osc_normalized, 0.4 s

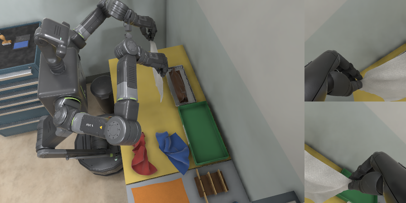R 490 -110 329, 15 -1 -99, 99 0 15, 0, tips 15 40 126, 21 53 126, 3 49 127, -12 47 122, -28 49 109. L 497 115 328, 14 1 -99, -99 0 -14, 0, tips 15 -40 125, 22 -52 126, 4 -51 125, -12 -47 121, -27 -48 110. Base. Camera 358 -688 1037, 7 51 -86, 97 -23 -6

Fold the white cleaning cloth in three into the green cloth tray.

[0.000, 0.000, 0.000, 0.000, 0.000, 0.000, 1.00, 0.000, 0.000, 0.000, 0.000, 0.000, 0.000, 0.000, 0.000, 0.000, 0.000, 0.000, 0.000, 0.000, 0.000, 0.000, 0.000, 0.000, 0.000, 0.000, 0.000, 0.000, 1.00, 0.000, 0.000, 0.000, 0.000, 0.000, 0.000, 0.000, 0.000, 0.000, 0.000, 0.000, 0.000, 0.000, 0.000, 0.000, 0.000, 0.000, 0.000]
